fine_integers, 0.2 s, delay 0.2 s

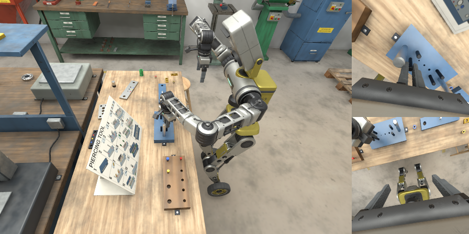R 276 -45 333, 0 0 -100, 0 -100 0, 110. L 464 114 88, 0 0 -100, 50 -87 0, 11. Base. Camera 507 833 921, -9 -68 -73, -100 7 5
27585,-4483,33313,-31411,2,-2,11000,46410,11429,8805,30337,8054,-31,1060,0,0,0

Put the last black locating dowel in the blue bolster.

27580,-4475,33310,-31410,-2,-4,11000,46417,11419,7775,30342,8051,-18,0,-3,0,0
